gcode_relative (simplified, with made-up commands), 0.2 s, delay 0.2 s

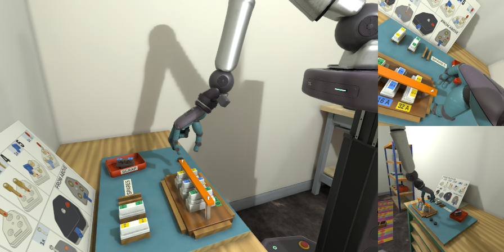R 525 -45 896, 0 0 -100, 99 11 0, 41, tips 15 18 125, 24 74 126, 6 74 125, -10 40 66, -22 39 60. Camera 566 554 1180, -8 -94 -33, -100 8 -1

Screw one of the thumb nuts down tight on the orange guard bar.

G91 G1 X4.0 Y-34.8 Z-24.5 A-0.3 B-0.1 C-2.2 S34.6
M100 (thumb) 0.1 -0.1 0.0
M100 (index) 0.0 -0.4 0.0
M100 (middle) 0.0 -0.3 0.0
